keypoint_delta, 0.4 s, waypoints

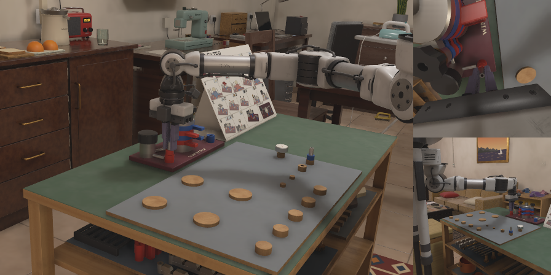R -74 432 1263, 0 100 0, 86 0 -51, 13. Base. Camera 497, 2 31 95, 100 -6 0

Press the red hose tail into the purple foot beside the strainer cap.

R500497500489500507511500494 B500500500
